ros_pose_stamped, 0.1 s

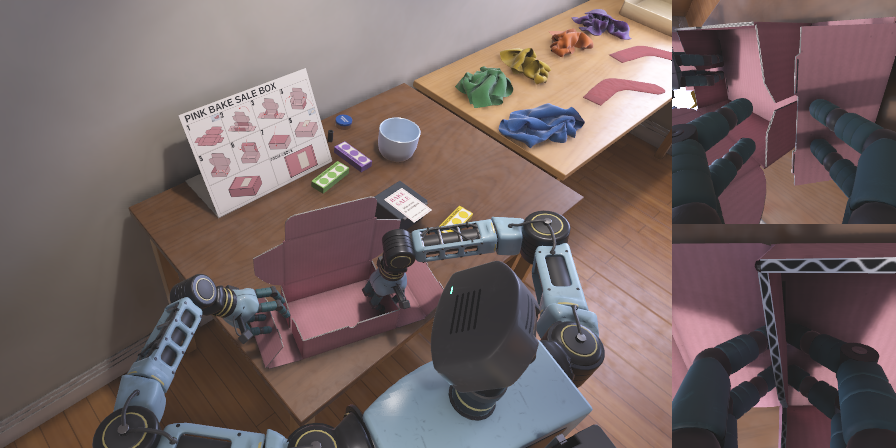R 451 -112 18, 8 0 -100, 3 100 0, 0, tips 19 -7 131, 19 7 129, -19 7 127, -19 -7 127. L 465 170 92, -2 -70 -71, 3 71 -71, 42, tips 19 27 130, 19 -32 131, -19 -32 131, -19 31 131. Base. Camera -149 364 1093, 60 -32 -73, -41 -91 7
right_pose: {position: {x: 0.4513, y: -0.1115, z: 0.0180}, orientation: {x: 0.015, y: 0.999, z: -0.001, w: 0.039}}
right_gripper: {position: 0.0000}
right_thumb: {thumb_x: 0.0186, thumb_y: -0.0071, thumb_z: 0.1305}
right_index: {index_x: 0.0186, index_y: 0.0067, index_z: 0.1294}
right_middle: {middle_x: -0.0186, middle_y: 0.0066, middle_z: 0.1271}
right_ring: {ring_x: -0.0186, ring_y: -0.0074, ring_z: 0.1272}
left_pose: {position: {x: 0.4653, y: 0.1697, z: 0.0917}, orientation: {x: -0.020, y: -0.924, z: 0.382, w: 0.005}}
left_gripper: {position: 0.0423}
left_thumb: {thumb_x: 0.0186, thumb_y: 0.0269, thumb_z: 0.1304}
left_index: {index_x: 0.0186, index_y: -0.0315, index_z: 0.1309}
left_middle: {middle_x: -0.0186, middle_y: -0.0322, middle_z: 0.1311}
left_ring: {ring_x: -0.0186, ring_y: 0.0309, ring_z: 0.1310}
base: {forward: 0.0000, left: 0.0000, turn_left: 0.000}

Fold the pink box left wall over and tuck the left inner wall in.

right_pose: {position: {x: 0.4515, y: -0.1136, z: 0.0076}, orientation: {x: 0.014, y: 0.999, z: -0.002, w: 0.041}}
right_thumb: {thumb_x: 0.0186, thumb_y: -0.0067, thumb_z: 0.1312}
right_index: {index_x: 0.0186, index_y: -0.0040, index_z: 0.1249}
right_middle: {middle_x: -0.0186, middle_y: -0.0041, middle_z: 0.1216}
right_ring: {ring_x: -0.0186, ring_y: 0.0035, ring_z: 0.1218}
left_pose: {position: {x: 0.4658, y: 0.1474, z: 0.0991}, orientation: {x: -0.019, y: -0.923, z: 0.384, w: 0.005}}
left_gripper: {position: 0.0496}
left_thumb: {thumb_x: 0.0186, thumb_y: 0.0349, thumb_z: 0.1313}
left_index: {index_x: 0.0186, index_y: -0.0323, index_z: 0.1309}
left_middle: {middle_x: -0.0186, middle_y: -0.0312, middle_z: 0.1311}
left_ring: {ring_x: -0.0186, ring_y: 0.0305, ring_z: 0.1306}
